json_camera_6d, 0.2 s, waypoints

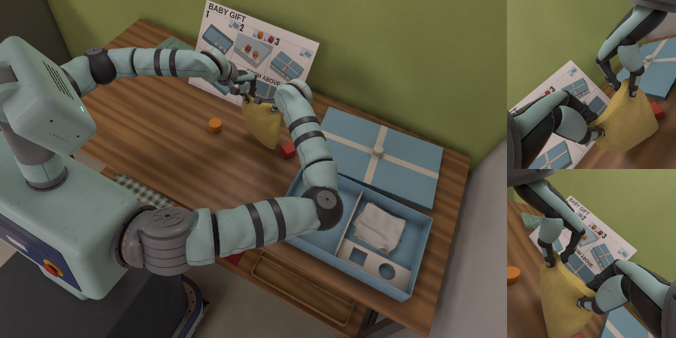R 61 -183 1075, -25 42 87, 22 -85 48, 4, tips 14 25 105, 18 41 105, 4 42 106. L -11 -214 1093, 14 61 78, -67 64 -37, 3, tips 13 -27 105, 19 -42 106, 4 -44 105. Base. Camera 994, 7 -55 -83
{"right": {"position": [0.061, -0.183, 1.075], "rotation": [-0.943, -0.310, -0.123, 0.218, -0.852, 0.475], "gripper": 0.004, "thumb": [0.014, 0.025, 0.105], "index": [0.018, 0.041, 0.105], "middle": [0.004, 0.042, 0.106]}, "left": {"position": [-0.011, -0.214, 1.093], "rotation": [0.727, 0.473, -0.498, -0.672, 0.639, -0.375], "gripper": 0.003, "thumb": [0.013, -0.027, 0.105], "index": [0.019, -0.042, 0.106], "middle": [0.004, -0.044, 0.105]}, "base": [0.000, 0.000, 0.000]}

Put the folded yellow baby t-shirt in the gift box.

{"right": {"position": [0.061, -0.183, 1.075], "rotation": [-0.943, -0.309, -0.123, 0.218, -0.852, 0.475], "gripper": 0.000, "thumb": [0.015, 0.051, 0.095], "index": [0.016, 0.027, 0.098], "middle": [0.004, 0.034, 0.101]}, "left": {"position": [-0.010, -0.214, 1.093], "rotation": [0.727, 0.473, -0.499, -0.672, 0.639, -0.375], "gripper": 0.000, "thumb": [0.015, -0.053, 0.095], "index": [0.015, -0.026, 0.098], "middle": [0.004, -0.037, 0.101]}, "base": [0.007, -0.061, -0.002]}
